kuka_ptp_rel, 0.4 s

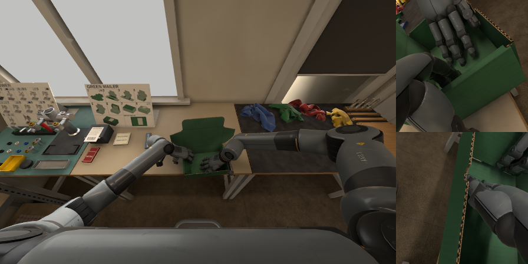R joints 59 51 -98 89 -101 34 159, 413 -117 828, -8 -33 -94, 28 90 -34, 29, tips 58 103 74, 33 144 96, 6 153 101, -22 144 97. L joints 13 32 -39 97 59 -60 -49, 462 87 834, 0 1 -100, -15 99 1, 66, tips 17 -10 124, 28 -92 125, 6 -92 124, -17 -91 121. Torso joints 800. Base. Head 0 52. Camera 123 -1 1548, 62 0 -79, 0 -100 0

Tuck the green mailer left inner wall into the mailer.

R: PTP_REL {A1 0.00, A2 0.03, A3 -0.01, A4 0.06, A5 -0.05, A6 -0.01, A7 0.05}
R: GRIP(13.3)
L: PTP_REL {A1 -0.25, A2 0.41, A3 0.24, A4 0.24, A5 0.32, A6 -0.03, A7 -0.29}
L: GRIP(58.3)
L: SET_thumb({thumb_x 0.0, thumb_y -3.3, thumb_z 0.0})
L: SET_index({index_x 0.2, index_y 2.2, index_z 0.0})
L: SET_middle({middle_x 0.0, middle_y 1.3, middle_z 0.1})
L: SET_ring({ring_x -0.2, ring_y -0.4, ring_z -0.1})
